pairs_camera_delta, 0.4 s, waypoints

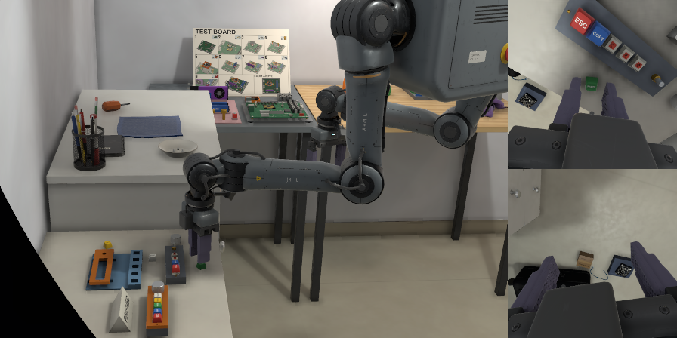R 214 -8 2090, -4 93 37, 85 -17 50, 94. L -127 198 1637, -4 93 38, -54 -34 77, 30. Base. Camera 1641, 4 -93 -37

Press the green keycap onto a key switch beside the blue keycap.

R: position x=+0 y=+0 z=+0 | L: position x=+1 y=-12 z=-1 rotation rx=-1.6 ry=+37.4 rz=+15.2 | base forward=+0 left=+0 turn_left=+0.0
